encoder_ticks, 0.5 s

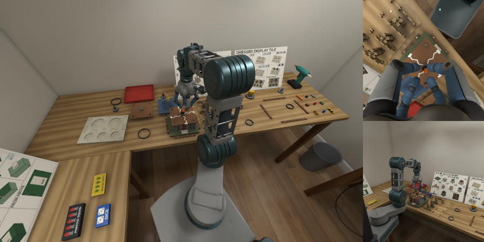R joints 40 -32 2 111 0 68 -81, 504 -155 172, 0 0 -100, 30 95 0, 32, tips 0 -26 157, 26 0 157, 0 26 157, -25 0 157. Torso joints 537. Base. Camera 9 128 705, 57 -30 -76, -46 -89 0
2508,1685,2065,3311,2047,2818,1128,32,0,-26,157,26,0,157,0,26,157,-25,0,157,537,0,0,2048

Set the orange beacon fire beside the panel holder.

2489,1684,2082,3313,2041,2798,1154,32,0,-25,157,26,0,158,0,26,158,-26,0,157,537,0,0,2048
